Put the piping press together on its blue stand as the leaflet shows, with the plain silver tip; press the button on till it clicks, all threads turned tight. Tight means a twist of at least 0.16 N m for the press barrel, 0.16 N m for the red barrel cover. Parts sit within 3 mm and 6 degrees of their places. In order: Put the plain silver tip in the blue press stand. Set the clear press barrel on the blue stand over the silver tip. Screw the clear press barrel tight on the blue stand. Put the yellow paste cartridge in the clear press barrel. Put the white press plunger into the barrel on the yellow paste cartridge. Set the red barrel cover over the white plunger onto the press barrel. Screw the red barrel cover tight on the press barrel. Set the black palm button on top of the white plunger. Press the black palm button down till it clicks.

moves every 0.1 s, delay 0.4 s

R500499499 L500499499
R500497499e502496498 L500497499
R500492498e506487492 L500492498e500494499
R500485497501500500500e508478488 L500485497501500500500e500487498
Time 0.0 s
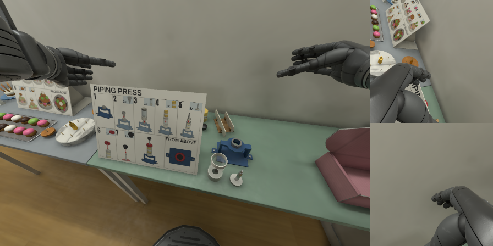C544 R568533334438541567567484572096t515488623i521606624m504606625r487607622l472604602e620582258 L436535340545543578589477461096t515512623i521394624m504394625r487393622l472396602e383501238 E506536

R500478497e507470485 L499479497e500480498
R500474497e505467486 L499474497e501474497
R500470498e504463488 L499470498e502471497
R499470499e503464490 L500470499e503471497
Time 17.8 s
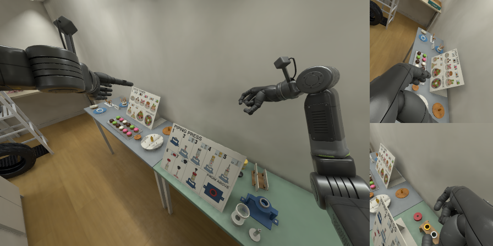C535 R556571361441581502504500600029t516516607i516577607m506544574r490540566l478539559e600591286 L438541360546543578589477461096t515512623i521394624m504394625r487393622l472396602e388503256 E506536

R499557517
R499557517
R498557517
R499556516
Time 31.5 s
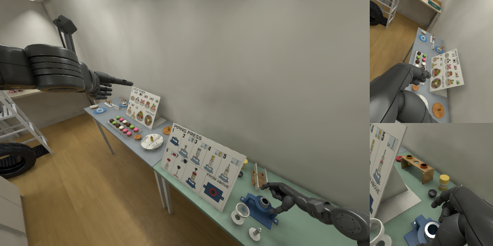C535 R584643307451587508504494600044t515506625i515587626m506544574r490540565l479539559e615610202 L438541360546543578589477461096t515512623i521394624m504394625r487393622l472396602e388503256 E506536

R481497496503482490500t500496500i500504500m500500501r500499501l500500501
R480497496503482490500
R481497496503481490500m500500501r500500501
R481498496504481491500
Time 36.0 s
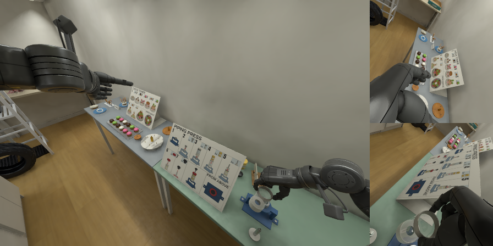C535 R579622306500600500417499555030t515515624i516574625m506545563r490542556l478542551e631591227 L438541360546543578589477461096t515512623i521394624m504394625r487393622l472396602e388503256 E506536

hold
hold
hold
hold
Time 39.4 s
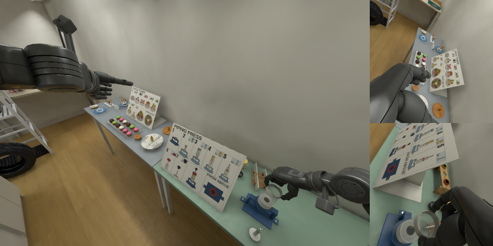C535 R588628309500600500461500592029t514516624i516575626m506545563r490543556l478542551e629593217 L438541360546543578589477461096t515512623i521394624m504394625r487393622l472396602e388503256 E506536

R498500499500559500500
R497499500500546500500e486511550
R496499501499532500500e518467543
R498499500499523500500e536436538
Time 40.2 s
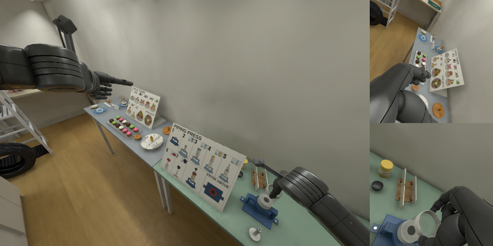C535 R587628309500600501579500561029t514517624i514576626m506545563r490543556l478542551e623602243 L438541360545543578589477461096t515512623i521394624m504394625r487393622l472396602e388503256 E506536

R498500499499526501500e498455534
R499500499500527501500e494463530
R499500499500527500500t502519496i503477494e492470527
R499500499499530500500t501509499i501489499e489476526
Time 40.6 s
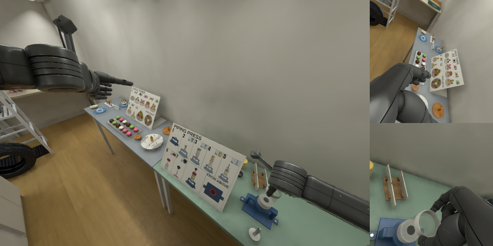C535 R588628309500600501593500537029t515517624i515576626m506545563r490543556l478542551e628581255 L438541360545543578589477461096t515512623i521394624m504394625r487393622l472396602e388503256 E506536

R498500500499535500500t499500500i500501500e489478525
R498500500499530500500t500499500i500501500
R499500500500517500500t500499500i500501500
Rt500498500i500501500
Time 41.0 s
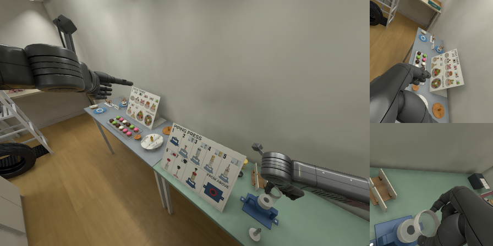C535 R588628308500600501600500503029t516516624i515576625m506545563r490543556l478542551e626569266 L438541360545543578589477461096t515512623i521394624m504394625r487393622l472396602e388503256 E506536

R500499499t500496500i500502500
Rt500493500i500507500m500499505r500499502l500499501
Rt500494500m500499506r500498506l501498505
Ri500504500m500500506r500499504l500498504
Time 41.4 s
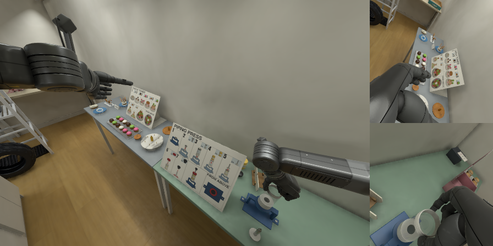C535 R588628308500600501596500472032t516515624i515579626m506545563r490543556l478542551e623565270 L438541360546543578589477461096t515512623i521394624m504394625r487393622l472396602e388503256 E506536

R500499499m500500506r500499503l501498506
Ri500499500m500499505r500498504
Rm500499504l501500504
Rl500500502
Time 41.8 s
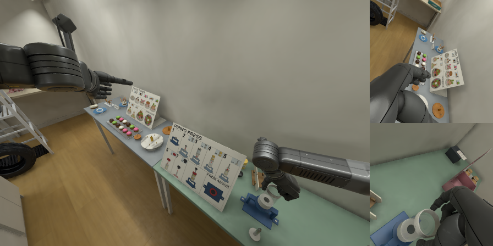C535 R587628308500600501596500472041t515509624i515586626m506544568r490541560l478540554e623565270 L438540360546543578589477461096t515512623i521394624m504394625r487393622l472396602e388503256 E506536

Rr500500502
Rr500501501
R500499499500497500500t499501500r500501501e500495500
R500499499500484500500r500501501e504485496
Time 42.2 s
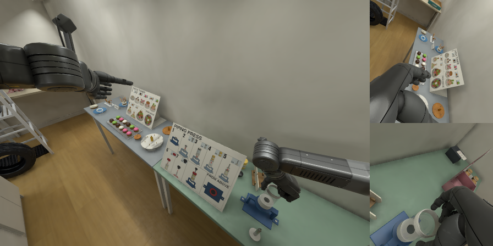C535 R587628308500600501596500472041t516508624i515585626m506543574r490539564l479539559e623565270 L438541360546543578589477461096t515512623i521394624m504394625r487393622l472396602e388503256 E506536

R500499499500468500500
R501499499500453500500e513488477
R501499499500445500500
R501499499500442500500
R500500499500441500500
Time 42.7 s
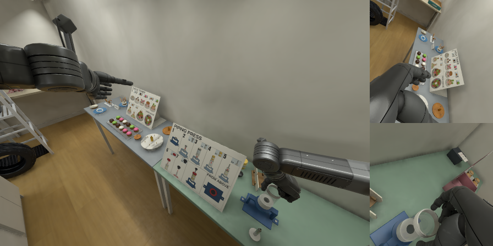C535 R587628308500600501599500483041t515508624i515585626m506543574r490540566l478539560e624562268 L438541360546543578589477461096t515512623i521394624m504394625r487393622l472396602e388503256 E506536

R500499500501441500500
R500499500501442500500
R501499500501444500500
R501499500501446500500
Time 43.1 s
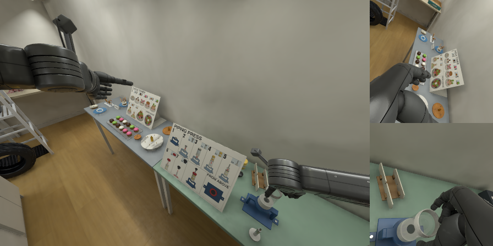C535 R588629308500600500585500552041t515508624i515585626m506543574r490540566l478539560e632560252 L438541360546543578589477461096t515512623i521394624m504394625r487393622l472396602e388503256 E506536

R501498501501451501500
R500498502501456501500
R500499502500459501500
R500499502500461501500
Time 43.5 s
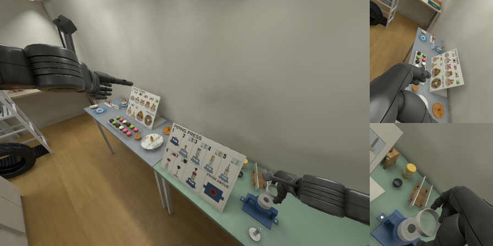C535 R588629308500600499527501596041t515508624i515585626m506543574r490540566l478539560e637561229 L438541360546543578589477461096t515512623i521394624m504394625r487393622l472396602e388503256 E506536

R501499502501462500500
R500499502501462500500
R500499501501460500500
R499499501500457500500
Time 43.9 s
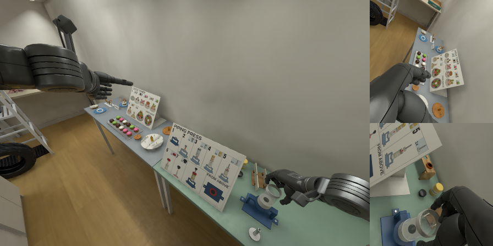C535 R588629308500600499469501595041t515508624i515585626m506543574r490540566l478539560e637561222 L438541360546543578589477461096t515512623i521394624m504394625r487393622l472396602e388503256 E506536

R499499500500453500500e499495532 Le500500500
R498499501500448500500
R499499501500444500500
R498500500500440500500
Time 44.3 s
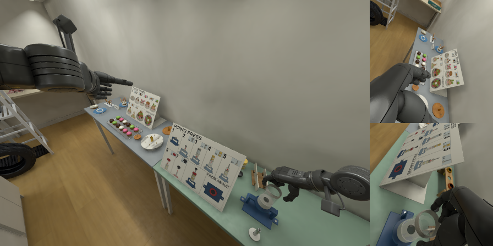C535 R588628309500600500427500568041t515508624i515585626m506543574r490540566l478539560e637561227 L438541360546543578589477461096t515512623i521394624m504394625r487393622l472396602e388503256 E506536

R498500500500439500500e488497554
R498499500500440500500
R499499500500441500500e482497550
R499499499500440500500
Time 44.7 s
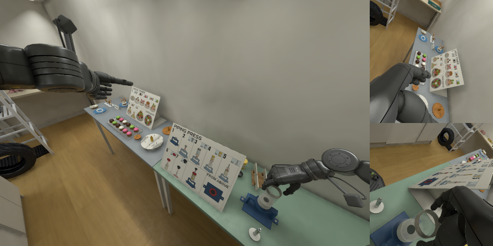C535 R588628309500600500400500507041t515508624i515585626m506543574r490540566l478539560e635560243 L438541360545543578589477461096t515512623i521394624m504394625r487393622l472396602e388503256 E506536

R499500499500440499500e478491541
R499499499500440499500
R500499499500442499500t500502500i500498500e482490528
R500499499500448500500t500504500i500493500
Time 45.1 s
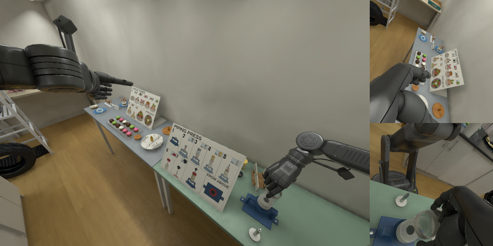C535 R587628308499600500425500434041t515508624i515585626m506543574r490540566l478539560e628559261 L438541360545543578589477461096t515512623i521394624m504394625r487393622l472396602e388503256 E506536

R500499499500457500500t500504500i500496500
R500500499500474500500t500504500i500496500
R500499499500493499500t500506500i500495500
R500499499500515499500t500503500e502498497
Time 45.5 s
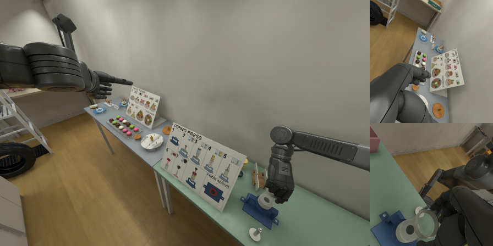C535 R587628308499600500492500400039t515509624i515584626m506543574r490540566l478539560e622555273 L438541360545543578589477461096t515512623i521394624m504394625r487393622l472396602e388502256 E506536

R500500499500533500500t500504500i500495500
R500500500500547500500t501505499i500494499
R501500500500555500500t502513498i501486497m500500497r500500497l501501498e516506476
R501499500500558500500t503521496i502479495
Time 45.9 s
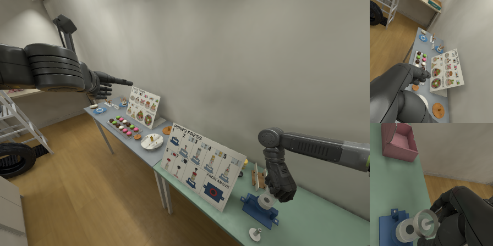C535 R587628308500600500521500402031t515515625i515578626m506543574r490540566l478539560e620555274 L438541360546543578589477461096t515512623i521394624m504394625r487393622l472396602e388503256 E506536

R501499499501559501500t503521496i503479495m500500497r500500497l501500497e520503463
R501499499501560501500t504523496i503478495m500500497r500500497l500500498
R501499499500559500500i503478495m500500497r500500497l500500498
R501499498500560500500m500500497r500500497l500500498e518502449 Le500501500
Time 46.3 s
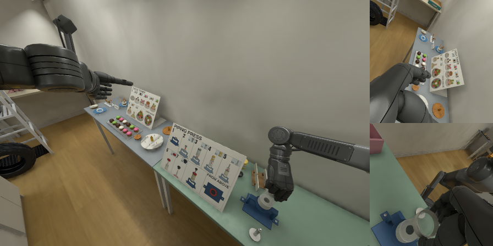C535 R587629308500600500460500408029t514516624i515576625m506543572r490540565l479539558e626557267 L438541360546543578589477461096t515512623i521394624m504394625r487393622l472396602e388503256 E506536

R501499498500559500500m500500497r500500497l501501498
R501499497501560501500
R501499497500558501500m500500497r500501497l500501498
R500499497500554501500
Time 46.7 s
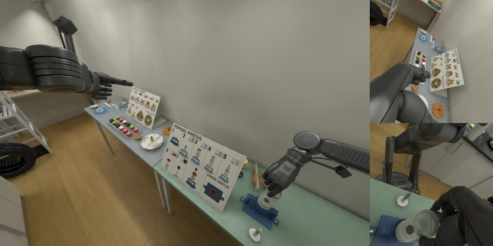C535 R587629309500600500407500463028t513516624i515575625m506543569r490540561l479540556e633559250 L438541360546543578589477461096t515512623i521394624m504394625r487393622l472396602e388503256 E506536

R499499497500549500500
R499500497501545500500t505521496m500501498r499501499l500501498
R498500497501541500500
R498499497500539500500
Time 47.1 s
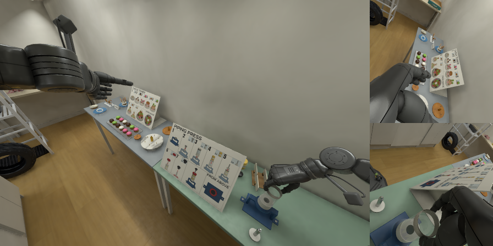C535 R588629309500600500407500538028t513517624i515576625m506544565r490541558l479541553e636560231 L438541360546543578589477461096t515512623i521394624m504394625r487393622l472396602e388503256 E506536

R498499497500539500500r500501499
R498500497500539500500
R497500497500539500500
R497499497500541499500
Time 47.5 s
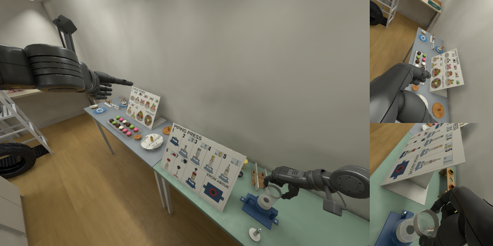C535 R588629309500600500444500583028t513517624i514576625m506544563r490542557l478542551e637561222 L438541360546543578589477461096t515512623i521394624m504394625r487393622l472396602e388503256 E506536

R497499498500546499500
R497499498500551500500
R497499499500555500500e494497561
R497500499499557500500
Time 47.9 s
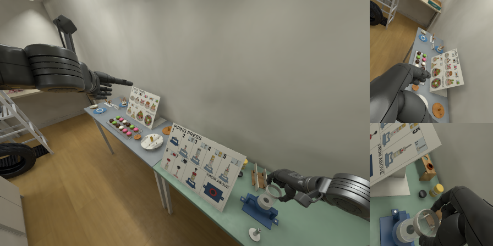C535 R588629309499600500492500600028t514517624i514576625m506544563r490542556l478542551e637561224 L438541360545543578589477461096t515512623i521394624m504394625r487393622l472396602e388503256 E506536

R497499500499558499500e481496574
R497499500499560499500
R497499500499559499500e474502560
R497499500499558499500t503515497i502483497
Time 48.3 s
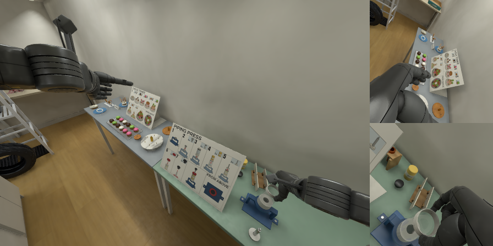C535 R588629308498600501556500583028t515518624i514577625m506544563r490542556l478542551e635561243 L438541360545543578589477461096t515512623i521394624m504394625r487393622l472396602e388503256 E506536

R498499501499552499500t501504500i501495500e480498537
R498499501499543500500t500499500i500501500e485492526
R499499500499526500500t500499500i500501500
R499499500t501499500i500502500
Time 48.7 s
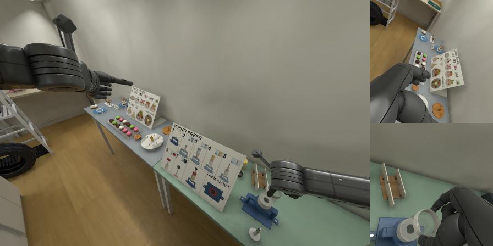C535 R588629308499600501598501520028t515518624i515576625m506544563r490542556l478542551e627562265 L438541360545543578589477461096t515512623i521394624m504394625r487393622l472396602e388503256 E506536

Rt501498500i500501500
R500499499500500500500t501494500i500505500m500499502r500499502l500499501
R500499499t500493500i500507500m500499506r500499504l500498504
Ri500505500l500499503
